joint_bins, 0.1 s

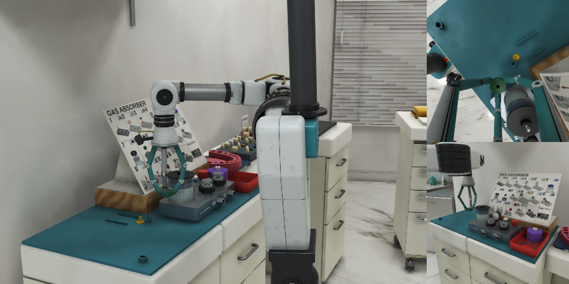R joints 71 87 -65 109 -90 93 -81, 406 -431 117, 0 0 -100, 21 -98 0, 32, tips 0 -21 198, 18 11 199, -21 13 199. Torso joints 323. Base. Camera -52 1101 665, 19 -95 -24, -98 -20 -1

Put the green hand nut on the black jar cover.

130 130 132 127 131 133 110 24 128 128 128 128 128 128 128 128 128 128 128 128 128
